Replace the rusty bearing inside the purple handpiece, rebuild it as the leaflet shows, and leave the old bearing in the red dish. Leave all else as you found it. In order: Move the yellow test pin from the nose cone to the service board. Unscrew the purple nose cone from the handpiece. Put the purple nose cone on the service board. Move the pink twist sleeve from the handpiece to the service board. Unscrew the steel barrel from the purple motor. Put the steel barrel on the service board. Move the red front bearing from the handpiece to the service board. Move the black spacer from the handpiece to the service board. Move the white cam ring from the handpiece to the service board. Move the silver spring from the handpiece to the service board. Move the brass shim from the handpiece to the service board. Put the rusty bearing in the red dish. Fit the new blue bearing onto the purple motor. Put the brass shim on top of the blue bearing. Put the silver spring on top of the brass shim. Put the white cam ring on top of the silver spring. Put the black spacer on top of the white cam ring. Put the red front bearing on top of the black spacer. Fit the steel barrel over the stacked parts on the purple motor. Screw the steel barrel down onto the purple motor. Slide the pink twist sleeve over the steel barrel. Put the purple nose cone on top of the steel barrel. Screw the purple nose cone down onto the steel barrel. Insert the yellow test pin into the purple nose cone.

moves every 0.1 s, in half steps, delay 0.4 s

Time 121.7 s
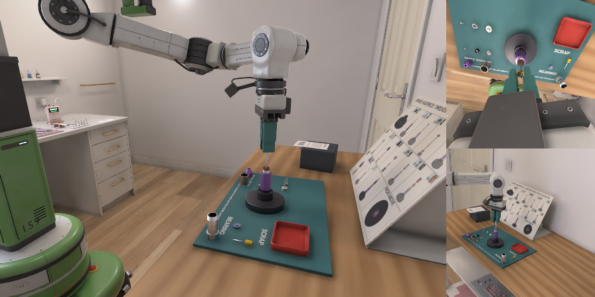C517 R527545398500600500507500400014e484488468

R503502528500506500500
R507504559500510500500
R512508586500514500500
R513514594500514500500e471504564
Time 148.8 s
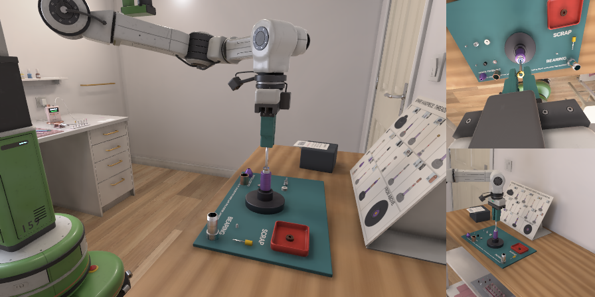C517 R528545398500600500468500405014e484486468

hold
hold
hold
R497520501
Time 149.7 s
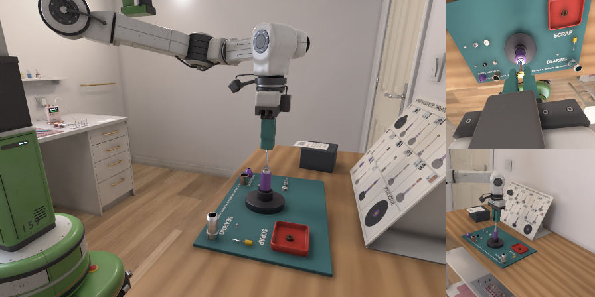C517 R527549398500600500468500405014e484489468

R498510499
hold
hold
hold
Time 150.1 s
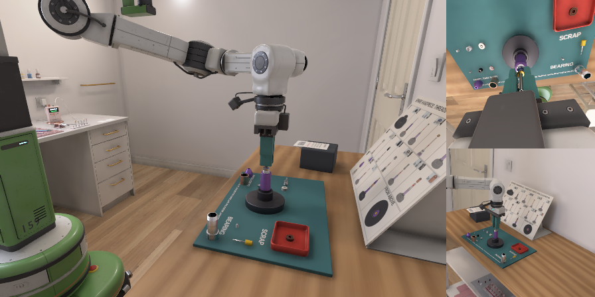C517 R527558398500600500468500405014e483493467

R500498500500500500511
hold
hold
hold
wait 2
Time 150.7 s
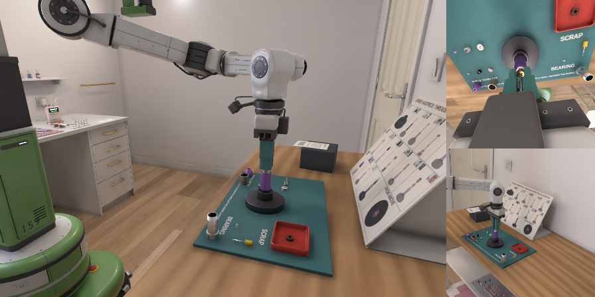C517 R527559398500600500468500405014e483493467

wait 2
R499468502500500500496
R499434502
R500406500
R502400504e510442511
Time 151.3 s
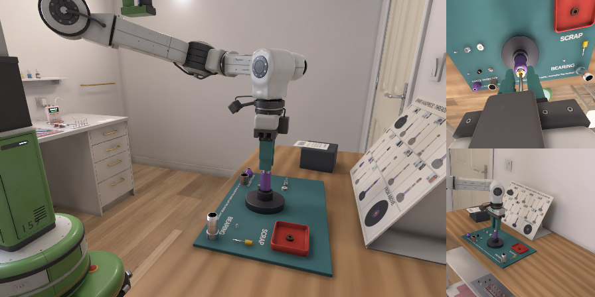C517 R527559398500600500468500405025e483493467

R515418524
R532450549
R547492568
R554520575
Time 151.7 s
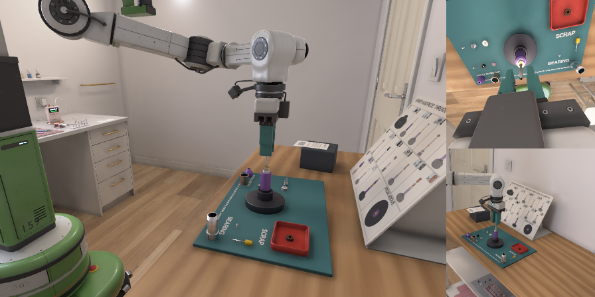C517 R527544398500600500468500405024e484484469

R552552571
R544574561e487530513
R536590554e491534503
R534592548e491540496
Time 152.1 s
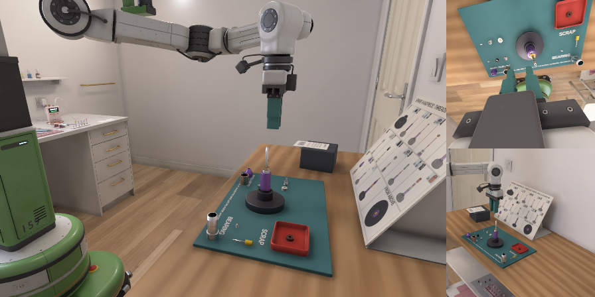C517 R535536409500600500468500405021e483482474

R525586535e491540492
R516576522e493536488
R509568513e497528486
R506568506
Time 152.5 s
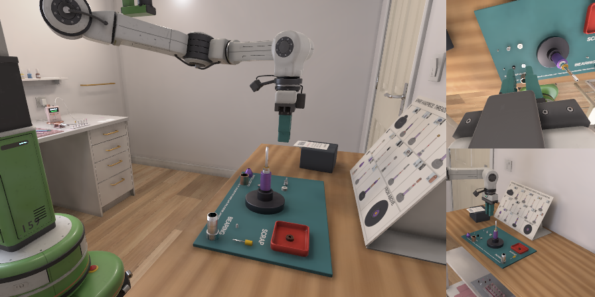C517 R544552421500600500468500405021e481489474

R502562501
R500552500
R500530500
R500510500
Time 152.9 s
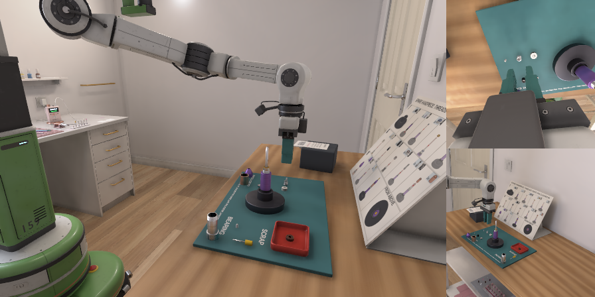C517 R547569426500600500468500405021e480496471

hold
hold
R500512500
R499526502
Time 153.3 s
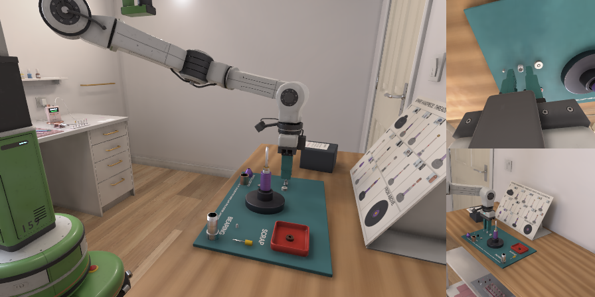C517 R548578426500600500468500405021e480499469

R500528500
R500518500
R500508500
hold
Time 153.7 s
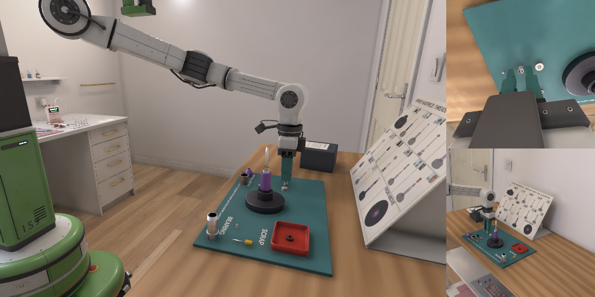C517 R548581426500600500468500405021e479501468

hold
R498500499500500500488
hold
hold
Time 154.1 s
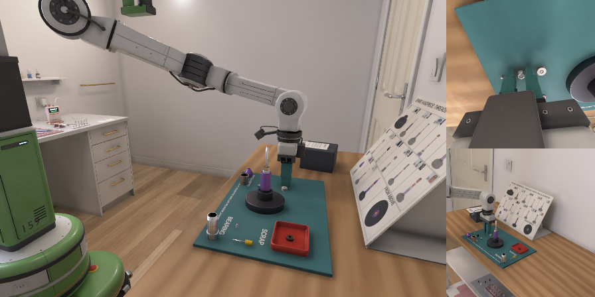C517 R548583426500600500468500405021e479502467

hold
hold
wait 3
R500470500500500500497
R500442500
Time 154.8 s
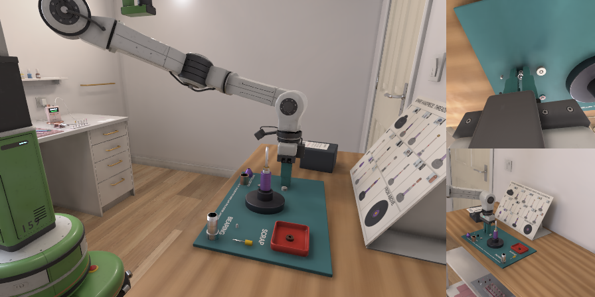C517 R548583426500600500468500405011e479502467

R499418497e507458526
R493412493
R486404484
R481402474
R477404466e507458512
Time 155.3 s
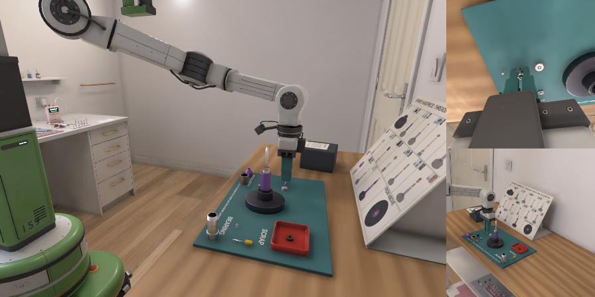C517 R548575426500600500468500405011e480497471

R473410461e507458507
R465424454e510462499
R460442444e508476491
R452466431e509488482
